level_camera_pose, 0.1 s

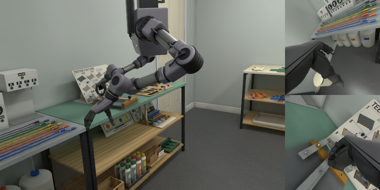R -356 469 1840, 0 100 -1, -99 0 12, 16, tips 14 32 124, 22 60 125, 5 65 125, -11 40 59, -27 38 54. L -213 407 1016, 0 100 0, 99 0 17, 96, tips 15 12 123, 26 -105 124, 5 -106 125, -16 -106 122, -40 -102 103. Base. Camera 541, -1 26 97, 100 4 0
R411617710500600499401500512016t500500500i500500500m500500500r500500500l500500500 L447602504500600500599500517096t500500500i500500500m500500500r500500500l500500500 B500500500

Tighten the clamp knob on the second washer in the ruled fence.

R411617710500600500411500545001t503521492i499490497m500487495r500501498l500501498
